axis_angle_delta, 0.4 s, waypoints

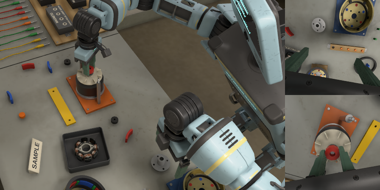R 564 -363 129, 0 0 -100, 75 66 -1, 30. L 487 112 217, 1 -1 -100, 0 100 -1, 110. Base. Camera 810 479 1029, -32 -56 -76, -91 40 9

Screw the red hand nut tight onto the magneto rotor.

right position: 0.0 0.0 0.0; rotation: 0.00 -0.02 -1.00 53.8; gripper: 0.1
left position: 0.0 0.0 0.1
